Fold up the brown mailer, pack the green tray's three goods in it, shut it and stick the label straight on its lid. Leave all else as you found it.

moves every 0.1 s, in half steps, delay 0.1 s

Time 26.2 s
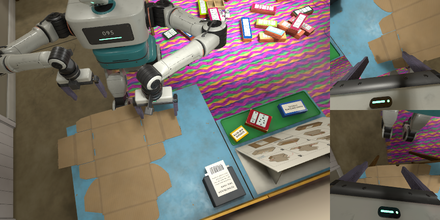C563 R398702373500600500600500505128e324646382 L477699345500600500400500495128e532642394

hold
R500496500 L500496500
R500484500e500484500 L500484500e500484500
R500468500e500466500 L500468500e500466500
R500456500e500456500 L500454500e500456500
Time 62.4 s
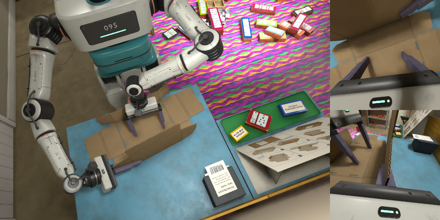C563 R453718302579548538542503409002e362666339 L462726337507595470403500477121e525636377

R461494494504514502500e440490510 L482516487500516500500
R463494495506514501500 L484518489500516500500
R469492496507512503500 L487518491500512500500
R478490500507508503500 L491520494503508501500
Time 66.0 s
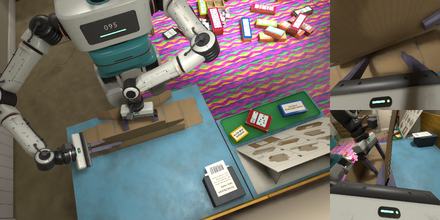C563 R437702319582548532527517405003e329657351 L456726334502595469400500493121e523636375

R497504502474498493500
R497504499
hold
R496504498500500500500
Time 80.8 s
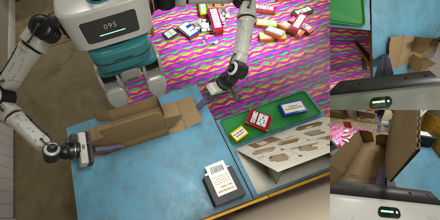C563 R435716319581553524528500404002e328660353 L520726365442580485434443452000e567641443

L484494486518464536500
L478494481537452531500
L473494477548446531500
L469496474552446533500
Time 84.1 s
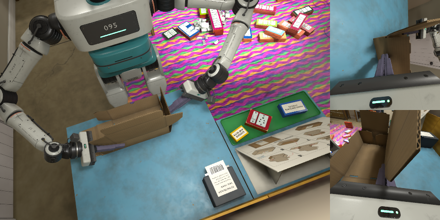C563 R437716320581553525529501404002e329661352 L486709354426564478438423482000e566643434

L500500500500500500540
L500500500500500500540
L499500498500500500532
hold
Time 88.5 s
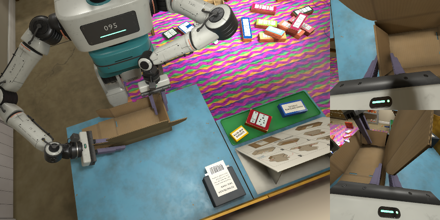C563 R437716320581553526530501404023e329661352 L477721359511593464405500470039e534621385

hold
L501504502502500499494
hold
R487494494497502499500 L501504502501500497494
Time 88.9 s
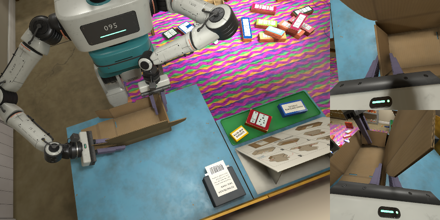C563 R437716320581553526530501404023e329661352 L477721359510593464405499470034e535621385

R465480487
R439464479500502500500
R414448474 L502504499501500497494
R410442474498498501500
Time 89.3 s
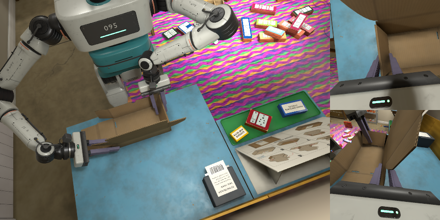C563 R427710317581553524528500404023e322657356 L477721359510593464405499470030e535621385

R422448481496496500500
R446462497488492500500 L502504499501498497494
R474476514478486500500
R493486530468480499500
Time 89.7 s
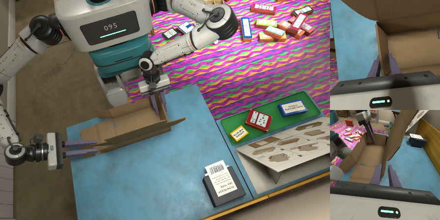C563 R412700314580555523532493405023e316651361 L477721359511593464405499470027e535621385

R501488542457474499500 L501504502501500497494
R502488548450470499500
R502488551450468499500 L500504500
R504488547452468500500
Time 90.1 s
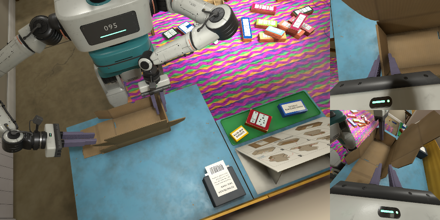C563 R412697324576562519550463421023e310647368 L477721359511593464405499470024e535621385

R510490541458472501500 L500504500502500499494
R528494537464474499500
R554498529469476501500
R583502525472474501500e538516447 L500504500502500499494
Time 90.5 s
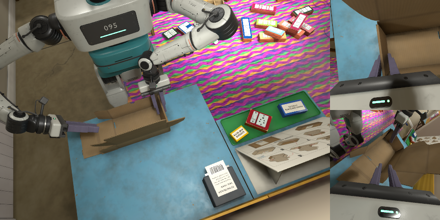C563 R416695333573567515563442449023e309646369 L477721359511593464405499470022e535621385

R608504528471470502500
R621506529468468502500 L500504500502500499494
R625506529468468502500
R624506527468470502500 L500504500500500500495
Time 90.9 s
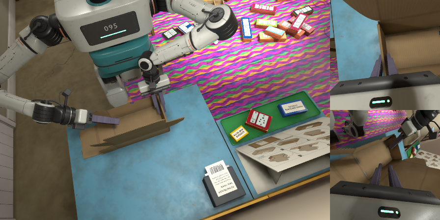C563 R440696339568572515573435479023e326653351 L477721359511593464405500470015e534621385

R623506528468470502500
R623504528469470501500 L500504500500500500496
R620506528469470501500
R602508522472474501500 L499504498500500500497
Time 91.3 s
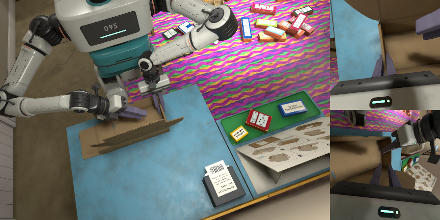C563 R468697346564576513574434513023e353655337 L477721360511593464405500469010e534621385

R576510515478482500500e581496482
R546520509487488499500e550496492 L499504498500502500497
R521532503e522510500
R506532498 L500504500501500502500
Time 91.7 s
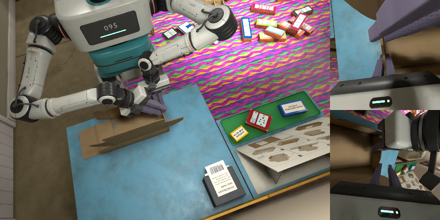C563 R483701349562577511572438532023e366656335 L477721359512593464405501470008e534621384

R500518500500500500500
hold
hold
hold
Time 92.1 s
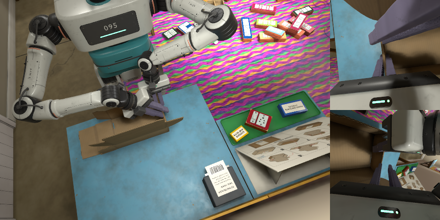C563 R483704350562577511572438532023e366657335 L477721359512593464405500470008e534621384

hold
hold
R500496500
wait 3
R500512500
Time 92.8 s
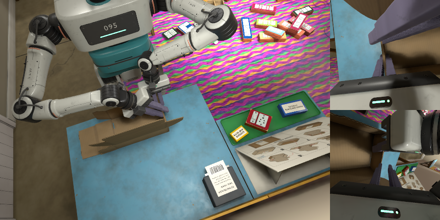C563 R483703350562577511572438532023e366657335 L477721359512593464405500470008e534621384

R500524500
R500528500
R499534498
R499544498
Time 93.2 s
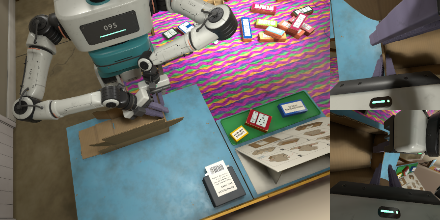C563 R483704350564576511571437532023e365658336 L477721359511593464405500470008e535621385

R499552498
R497554499
hold
hold
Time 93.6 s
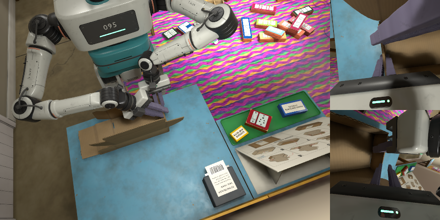C563 R483705350565575511569435532022e364659336 L477721359511593464405500470008e535621385

hold
hold
R499558498
R499560498
R499562498
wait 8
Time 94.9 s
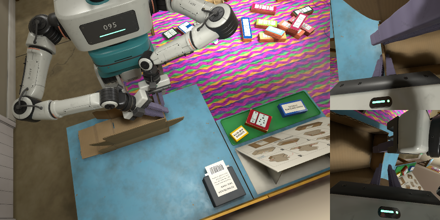C563 R483705350565575512569435532021e364659336 L477721359511593464405499470008e535621385

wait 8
L499506498
hold
hold
hold
L502504496500500500500
hold
hold
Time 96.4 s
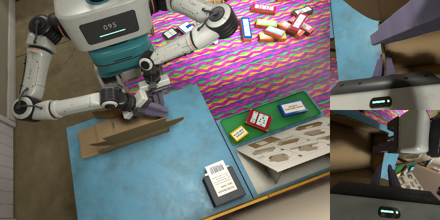C563 R483705350566575512569435532021e364659336 L477721360510593464405499470008e536621385

hold
L502504496500500500500
hold
hold
hold
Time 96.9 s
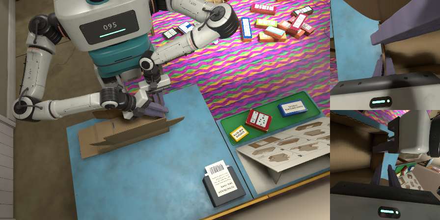C563 R483705350566574512569435532021e364659336 L477721360510593463405498470008e536621386

L502504496502500499504
hold
hold
hold
L502502496500500500497
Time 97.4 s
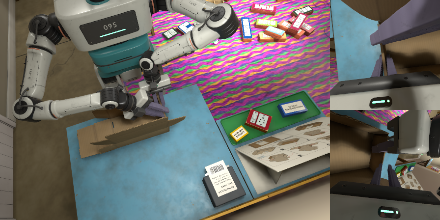C563 R483705350566574512568434532021e364659336 L478721360510593464405499470013e536621385

L502502496500500500497
L501502497500500500497
L500502496500500500505
R493560497 L500502496
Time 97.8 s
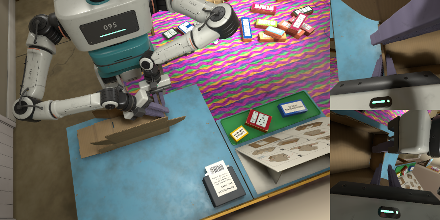C563 R483705350566574512568434532021e364659336 L477721360510592463405498470010e536621386

L502502496502500499509
L502502496502500499490
hold
hold
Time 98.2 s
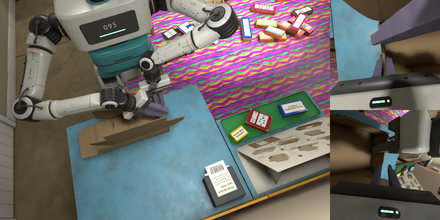C563 R483705350566574512569435532021e364659336 L477721360510593463405498470010e536621385

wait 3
L502502496502500499510
L502502496502500499505
R496560498
hold
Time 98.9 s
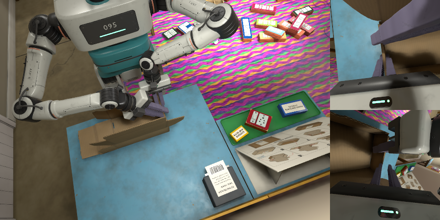C563 R483705350566575512569435532021e364659336 L477721359510592463405498470008e536621385

R496560498
hold
hold
R493560497
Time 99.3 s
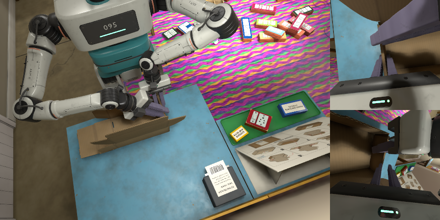C563 R483705350566574512568434532021e364660336 L478721359510593464405499470014e536621385

hold
R493562497 L501504497
hold
hold
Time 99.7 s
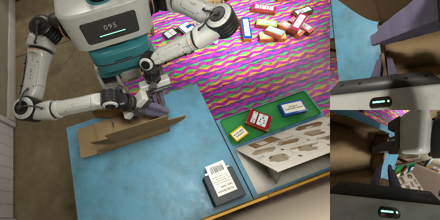C563 R483705350566574512568434532021e364660336 L478721359511593464405499470014e536621385

hold
hold
hold
hold
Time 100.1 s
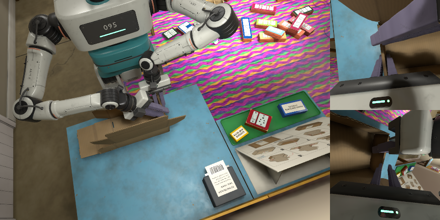C563 R483705350566574512568434532021e364660336 L478721359511593464405499470014e536621385

hold
hold
hold
hold
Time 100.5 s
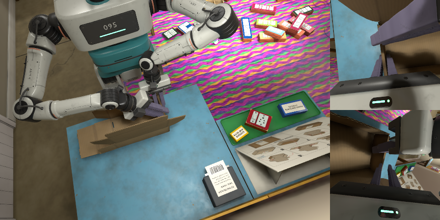C563 R483705350566574512568434532021e364660336 L478721359511593464405499470014e536621385

hold
R493530500498502511495 L501504497501500502496
R490500504
R488472508
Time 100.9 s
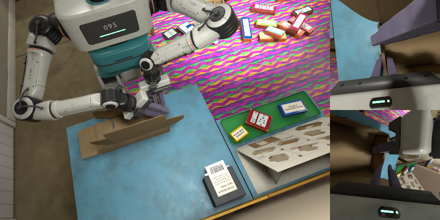C563 R482705350564576511570436532023e365658336 L477722359510593464405498470012e536621385

R479446501499502503495 L501500502500500500497
R448454486498508504495
R420472475499514506495
R395476465499518506500
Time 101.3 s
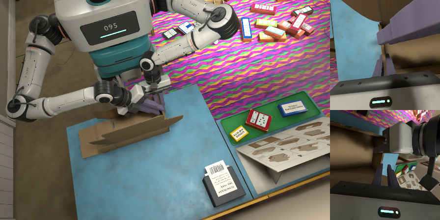C563 R474697348562578508574439529016e356652336 L478722359510593464405498470009e536621386

R381476462498520508497
R374476459498520508500
R376478458498520508497
R384480460498518508500e409468558
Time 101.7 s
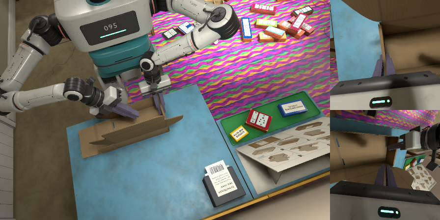C563 R448691340558581497580443518000e332647346 L478722359510593464405498470009e536621386

R399482458500516507500e422470557
R421488439500510504500
R439494420499504503500
R451496405
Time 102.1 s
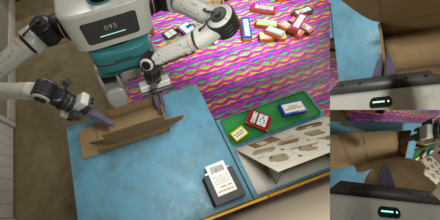C563 R428687328554583491584446510000e319642356 L478722359510593464405499470009e536621385

R460496400502500499500
R483498404508496495500
R504502410513494491500 L500502500500500500500
R504510429513496491500 L500502500
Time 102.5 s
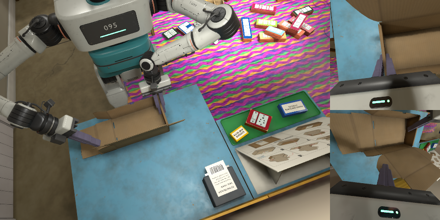C563 R422687304558582498581443509000e325644351 L478722359510593464405499469009e536621385

R487518447513498491500
R459532462518502491500
R439548472520502490500
R451574494516500492500
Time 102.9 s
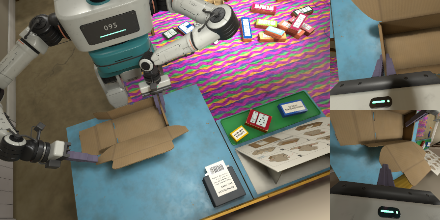C563 R417692296563578508578437502000e327648349 L478722359511593464405499469009e535621385

R477594512512498497500
R491602520509498499500e502530506
R498596523507498500500
R514566529504498500500
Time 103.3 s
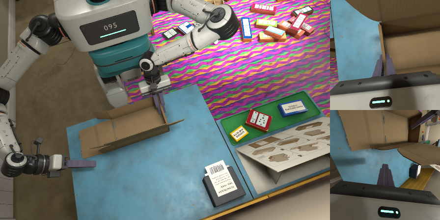C563 R411712298565574516576435498000e328655351 L478722359510593464405499470009e535621385

R533534536
R527512542
R511502550496502500500
R489496564492504498500
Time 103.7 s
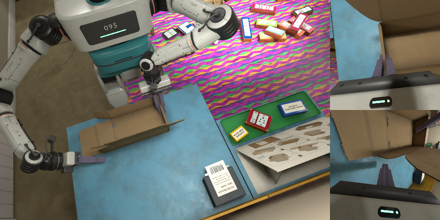C563 R416719306565574517575434498000e324657354 L478722359510593464405499470009e535621385

R478494576489504498500
R494492580483504496500
R522492579480502494500
R554492570478500495500
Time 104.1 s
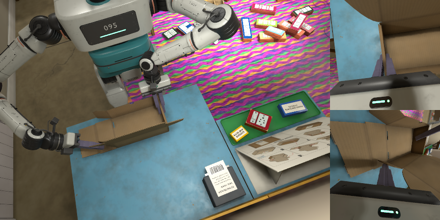C563 R416717325568574504574432504000e312651367 L477722359510593464404499471009e536621385

R577492553478498495500
R589494521478494495500e531520463
R587498487477492498500
R568498461483492499500
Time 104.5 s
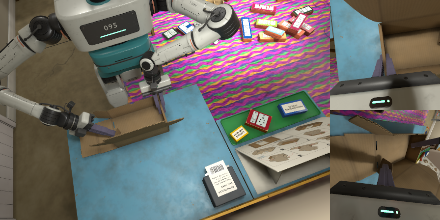C563 R431716331569572495572432516000e317655361 L478722359510593464405499470009e536621386

R544498453490494499500
R520498468
R502498489
R475496516507504500500
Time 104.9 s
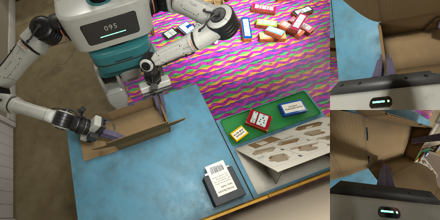C563 R439716324570571493571433523000e323657356 L478722359511593464405499468009e535621385

R447494536517508501500
R423496532524508501500
R409496520530508502500
R398500523532508506500
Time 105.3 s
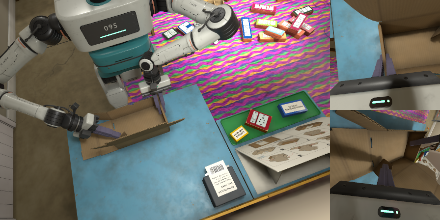C563 R427715330569573499572432510000e313652365 L478722359511593464405499469009e535621385

R394506535531506508500
R389510550531506511500
R387512561531506511500
R405512563525504510500
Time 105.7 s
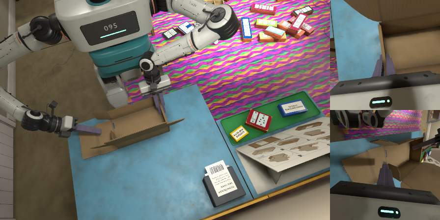C563 R403716338564576513577437490000e304642379 L478722359510593464405499470009e536621385

R431512566520500509500
R460516582513498506500
R487520591508496505500
R516518577504496502500
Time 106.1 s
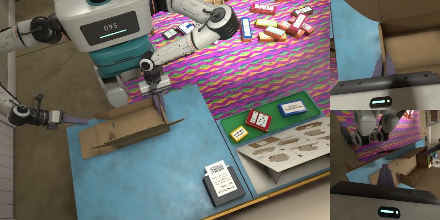C563 R390719355561577522580442482000e300635388 L478722359510593464405499470009e536621385

R541512552
R553508516
R554504484499502498500
R528500463496506498500
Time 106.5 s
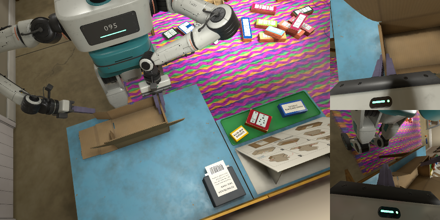C563 R399722363560577523580443482000e301639384 L478722359510593464405499470009e536621385

R505496452492506498500
R502494432491508496500
R514492415491508496500
R543492418
